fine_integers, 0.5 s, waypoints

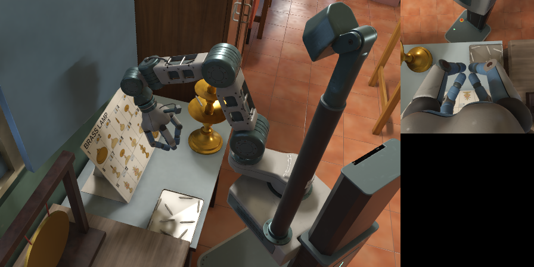R 373 281 252, -38 -30 -87, 4 94 -34, 15, tips 0 -17 158, 17 0 157, 0 17 157, -17 0 158. Base. Camera -376 748 1217, 55 -43 -72, -56 -83 7
37252,28088,25154,-1477,-27181,4629,1543,0,-1694,15792,1714,0,15720,0,1748,15731,-1715,0,15766,0,0,0

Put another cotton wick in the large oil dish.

23391,32237,13057,3183,-26391,6918,1496,0,-1610,15735,1745,0,15728,0,1793,15678,-1740,0,15778,0,0,0
